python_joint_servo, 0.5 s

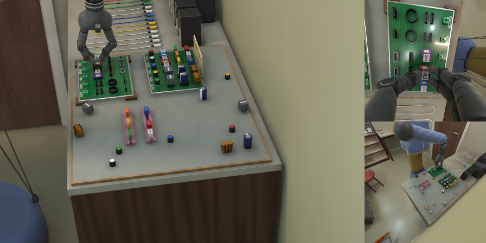R joints 110 12 -109 118 -68 14 5, 565 81 82, -7 -2 -100, -98 -17 7, 12, tips 0 -18 176, 15 15 178, -15 16 178. Torso joints 607. Base. Camera 878 -1714 1112, -1 81 -59, 100 0 -3
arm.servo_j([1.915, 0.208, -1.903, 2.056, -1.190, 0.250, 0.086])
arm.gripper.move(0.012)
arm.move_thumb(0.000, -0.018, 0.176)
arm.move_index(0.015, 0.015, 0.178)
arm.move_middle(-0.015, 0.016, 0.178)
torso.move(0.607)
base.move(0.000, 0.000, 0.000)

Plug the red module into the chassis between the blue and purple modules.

arm.servo_j([1.892, 0.194, -1.904, 2.053, -1.183, 0.224, 0.119])
arm.gripper.move(0.000)
arm.move_thumb(0.000, -0.011, 0.173)
arm.move_index(0.015, 0.009, 0.176)
arm.move_middle(-0.015, 0.010, 0.176)
